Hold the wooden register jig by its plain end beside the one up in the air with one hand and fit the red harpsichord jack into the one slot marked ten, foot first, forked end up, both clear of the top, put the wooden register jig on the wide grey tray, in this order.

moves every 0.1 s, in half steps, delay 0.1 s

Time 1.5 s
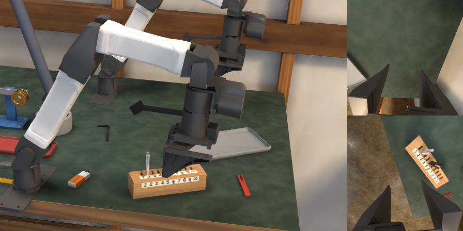C525 R507658529497600501522500598075 L540660673498600500522500598075

hold
R506502501500494500500
R513504504500484498494
R523508508500474498500
R530512513500466498496
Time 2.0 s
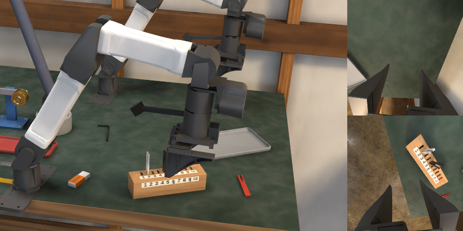C525 R510659530498600501510499599065 L540660673498600500522500598075

R536514516498460498500
R538516515498458498496
R538516513499458496500
R538518513501458496496
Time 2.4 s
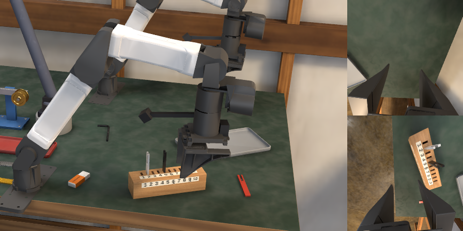C525 R516662532500600500486500599061 L540660673498600500522500598075

R538516515498458498500
R540514515498458498496
R540514517498458498500
R538514517498458498496
